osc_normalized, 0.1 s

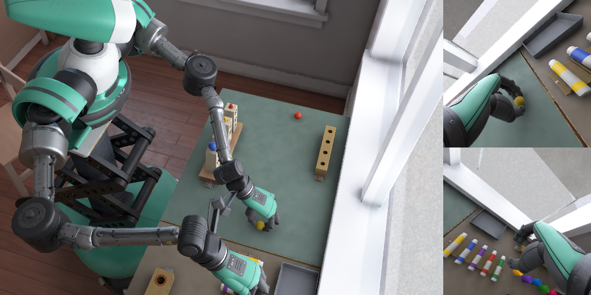R 641 -417 192, 0 0 -100, 100 1 0, 41, tips 16 19 124, 24 75 125, 6 75 125, -10 41 66, -21 39 59. L 627 -159 16, 0 1 -100, -100 0 0, 19, tips 15 -29 124, 24 -63 125, 6 -64 125, -10 -41 65, -22 -39 58. Base. Camera 708 -805 1157, -19 60 -78, 95 31 1

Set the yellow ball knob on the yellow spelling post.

[0.000, 0.000, 0.000, 0.000, 0.000, 0.000, 0.13, 0.000, 0.000, 0.000, 0.000, 0.000, 0.000, 0.000, 0.000, 0.000, 0.000, 0.000, 0.000, 0.000, 0.000, 0.000, 0.000, 0.000, 0.000, 0.000, 0.000, 0.000, 0.91, -0.006, 0.004, 0.004, 0.000, 0.000, 0.000, 0.000, 0.000, 0.000, 0.000, 0.000, -0.008, 0.000, 0.000, 0.000, 0.000, 0.000, 0.000]
